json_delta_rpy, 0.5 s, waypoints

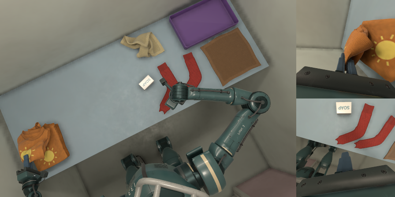R 358 -258 1022, 1 0 -100, 50 -86 1, 0. L 424 506 971, 90 0 -43, -43 0 -90, 6. Base. Camera 293 -84 2061, 12 -6 -99, -45 -89 0

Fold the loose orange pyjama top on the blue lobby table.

{"right": {"position": {"x": -0.1, "y": 0.0, "z": 0.0}, "grip": 0.02}, "left": {"position": {"x": 8.5, "y": 2.5, "z": 6.1}, "rotation": {"roll": 0.3, "pitch": 2.5, "yaw": 0.6}, "grip": 0.05}}
